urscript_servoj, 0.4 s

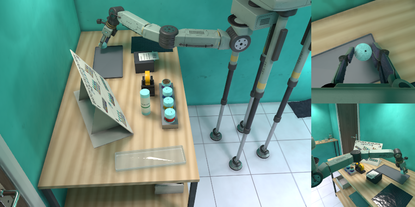R joints 12 94 89 53 101 67 -29, 849 -493 76, 39 -30 -87, -62 -78 -1, 49. Torso joints 619. Base. Camera 1074 1052 1031, -25 -67 -70, -93 36 -2
servoj([0.2054, 1.6474, 1.5507, 0.9291, 1.7678, 1.1771, -0.5058])
rq_move(152)
set_torso([0.619])
set_base([0.000, 0.000, 0.0000])

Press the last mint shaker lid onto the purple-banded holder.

servoj([-0.0582, 1.7298, 1.4932, 1.3586, 1.7714, 1.2959, -0.7425])
rq_move(173)
set_base([0.000, 0.000, 0.0001])
